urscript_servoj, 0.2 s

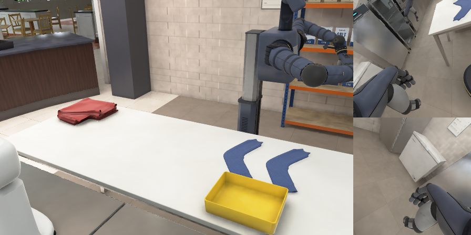R joints 87 53 -94 112 64 -54 38, 544 -156 212, 0 0 -100, 87 49 0, 38, tips 15 20 124, 21 73 125, 4 73 125, -12 73 122, -28 76 109. L joints 51 105 -62 133 106 -41 -26, 354 328 230, 0 0 -100, -68 73 0, 37, tips 14 -21 125, 21 -73 126, 4 -73 125, -13 -74 121, -27 -75 109. Torso joints 747. Base. Camera 433 -1742 783, -49 77 -41, 85 52 -4
servoj([1.5186, 0.9227, -1.6324, 1.9541, 1.1252, -0.9420, 0.6567]) # right
rq_move(154) # right
set_thumb([0.015, 0.020, 0.124]) # right
set_index([0.021, 0.073, 0.125]) # right
set_middle([0.004, 0.073, 0.125]) # right
set_ring([-0.012, 0.073, 0.122]) # right
set_little([-0.028, 0.076, 0.109]) # right
servoj([0.8965, 1.8405, -1.0880, 2.3189, 1.8535, -0.7214, -0.4549]) # left
rq_move(158) # left
set_thumb([0.014, -0.021, 0.125]) # left
set_index([0.021, -0.073, 0.126]) # left
set_middle([0.004, -0.073, 0.125]) # left
set_ring([-0.013, -0.074, 0.121]) # left
set_little([-0.027, -0.075, 0.109]) # left
set_torso([0.747])
set_base([0.000, 0.000, 0.0000])

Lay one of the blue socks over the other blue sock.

servoj([1.5188, 0.9247, -1.6320, 1.9539, 1.1264, -0.9410, 0.6544]) # right
rq_move(156) # right
set_ring([-0.012, 0.073, 0.121]) # right
servoj([0.8964, 1.8406, -1.0872, 2.3206, 1.8514, -0.7210, -0.4522]) # left
rq_move(157) # left
set_thumb([0.015, -0.021, 0.125]) # left
set_base([0.000, 0.000, -0.0074])
